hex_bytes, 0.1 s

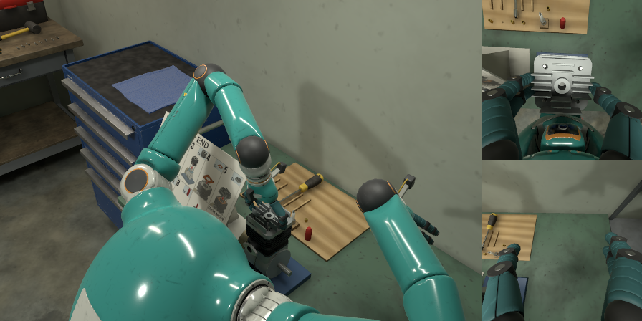R 368 711 728, 49 72 49, 71 0 -70, 126, tips 0 -75 146, 12 74 147, -12 74 147. L 74 789 826, 20 96 18, 65 1 -76, 84, tips 0 52 145, 12 -50 147, -12 -49 147. Base. Camera 1017, 0 60 80, 100 0 0

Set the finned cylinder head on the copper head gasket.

8008008008008008000008008008008008008008008008008008008008008008006EB80084E8008007BF8008007BF800800800800
